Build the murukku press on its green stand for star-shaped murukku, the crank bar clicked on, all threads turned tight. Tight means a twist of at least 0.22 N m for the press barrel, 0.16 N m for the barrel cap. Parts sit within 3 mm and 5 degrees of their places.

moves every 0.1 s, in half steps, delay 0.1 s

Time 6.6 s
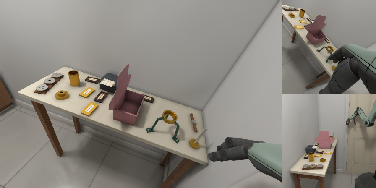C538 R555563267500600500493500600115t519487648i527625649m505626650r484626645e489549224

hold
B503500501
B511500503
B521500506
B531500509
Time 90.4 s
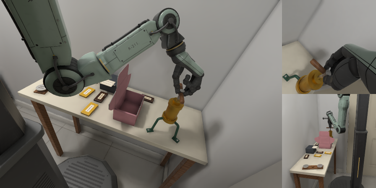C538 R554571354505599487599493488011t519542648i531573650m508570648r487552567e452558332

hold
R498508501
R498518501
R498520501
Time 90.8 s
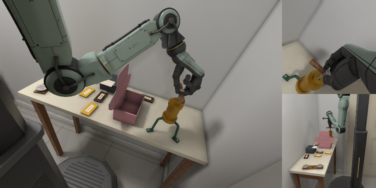C538 R555571354505599487599494488011t519541648i532572650m509570648r487552567e452558332

R500520500t504526490i497486495m498489495
R500512500t501509497i499495498m499496498
Rt500499500i500501500m501500500
R498488501m501501500
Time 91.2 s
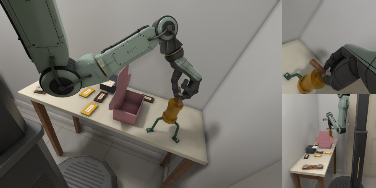C538 R555576354505599487599494488012t519541648i532573650m508570648r487552567e450558331

R498476501
R500460500t500501500
R501450493t500498500i500502500m500502500
R502446471505500502500t500494500i499506500m500507501r500498505
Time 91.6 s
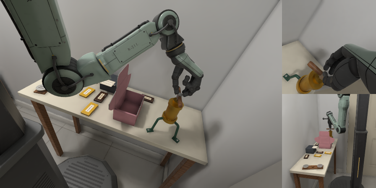C538 R554570354505599487599493488014t519540648i532574650m509571649r487552567e452558332

R504446446509500505500t501490500i499509500m499511501r500496508
R504452426511500506500t501489500i499510500m499513501r500497508
R505460419513500505500t501488500i499511500m499512500r500499507
R506474425511500504500t500489500i500511500m500512500
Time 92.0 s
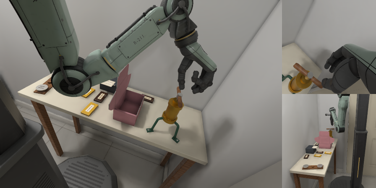C538 R555559344503600493599497488032t519531648i531582650m509582650r487548575e459557332

R505484438508500503500t500488500i500511500m500511500r500500503
R503492457t500488500i500511500m500511500
R502496471t500491500m500508500
R500498480m500504500
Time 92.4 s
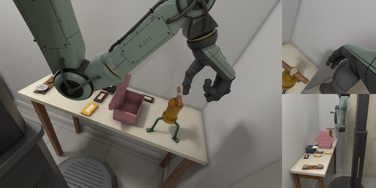C538 R556554330500600500599500489060t519517648i531596650m508596650r487549579e463557328

R501498487
hold
hold
hold
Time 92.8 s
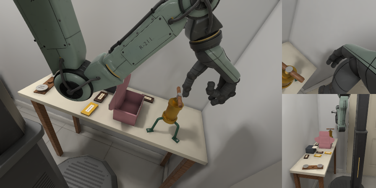C538 R556554327500600500599500488069t519512648i531600650m508600650r487548579e464557327

hold
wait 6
R499500498
hold
R500500500
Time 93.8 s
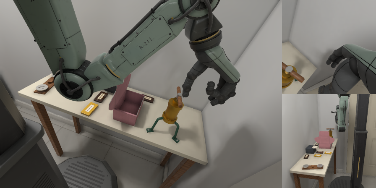C538 R556554327500600499599500488069t519512648i531600650m508600650r487548579e464557327

hold
hold
hold
hold
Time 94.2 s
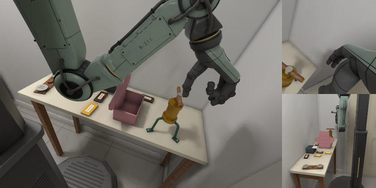C538 R556554327500600499599500488069t519512648i531600650m508600650r487548579e464557327

done
